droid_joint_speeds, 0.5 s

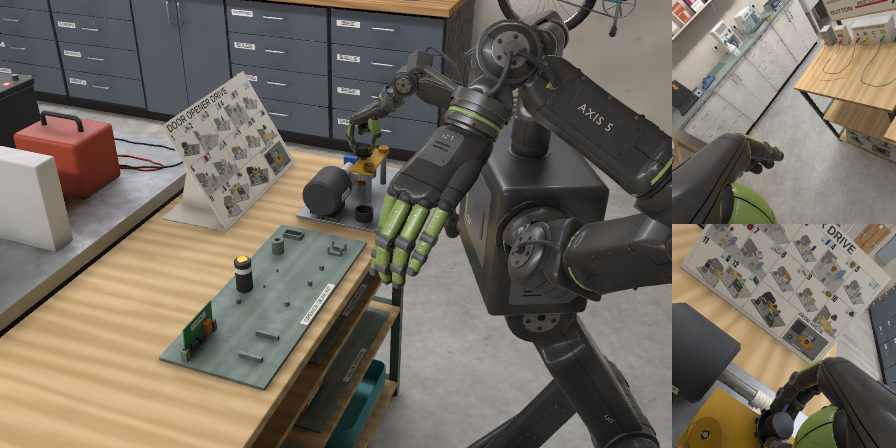R joints 116 127 -101 102 77 -66 0, 241 -652 136, 2 0 -100, 91 -42 1, 21, tips 15 29 124, 25 64 125, 6 65 125, -10 43 56, -22 42 51. L joints 28 129 19 104 111 -102 54, 269 415 508, 0 1 -100, -77 -64 -1, 96, tips 15 12 123, 21 -106 124, 4 -106 125, -13 -107 122, -28 -104 102. Torso joints 449. Base. Camera 385 1085 939, -3 -86 -51, -100 5 -1

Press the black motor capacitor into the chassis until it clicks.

[0.00, 0.00, 0.00, 0.00, 0.00, 0.00, 0.00, 0.67, -0.001, -0.010, 0.001, -0.002, 0.009, 0.000, 0.000, 0.010, 0.001, 0.001, -0.005, 0.012, -0.001, -0.004, 0.008, 0.00, 0.00, 0.00, 0.00, 0.00, 0.00, 0.00, 0.00, 0.000, 0.000, 0.000, 0.000, 0.000, 0.000, 0.000, 0.000, 0.000, 0.000, 0.000, 0.000, 0.000, 0.000, 0.000, 0.000, 0.000, 0.000, 0.000]
